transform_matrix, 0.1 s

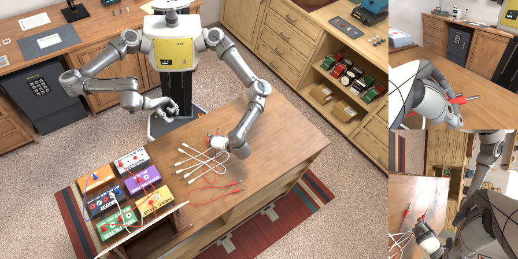R 557 -8 241, 48 67 -56, -81 58 0, 12, tips 16 31 123, 18 71 124, 6 47 80, -11 44 71. L 554 211 47, -66 10 -75, 15 99 0, 0, tips 18 -39 122, 19 -63 124, 7 -47 73, -11 -44 65. Base. Camera 1325 20 1288, -55 5 -83, 6 100 2
right matrix: -0.326 -0.815 0.479 0.557 -0.459 0.579 0.674 -0.008 -0.827 -0.001 -0.563 0.241; gripper: 0.012; thumb: 0.016 0.031 0.123; index: 0.018 0.071 0.124; middle: 0.006 0.047 0.080; ring: -0.011 0.044 0.071
left matrix: -0.738 0.150 -0.658 0.554 0.111 0.989 0.100 0.211 0.666 0.001 -0.746 0.047; gripper: 0.000; thumb: 0.018 -0.039 0.122; index: 0.019 -0.063 0.124; middle: 0.007 -0.047 0.073; ring: -0.011 -0.044 0.065
base: 0.000 0.000 0.000

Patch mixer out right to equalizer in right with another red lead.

right matrix: -0.326 -0.815 0.479 0.557 -0.459 0.580 0.673 -0.008 -0.826 -0.001 -0.563 0.241; middle: 0.007 0.047 0.080; ring: -0.011 0.044 0.072
left matrix: -0.743 0.133 -0.656 0.550 0.099 0.991 0.088 0.213 0.661 0.000 -0.750 0.101; thumb: 0.020 -0.056 0.115; index: 0.023 -0.046 0.114; middle: 0.007 -0.047 0.070; ring: -0.011 -0.045 0.062
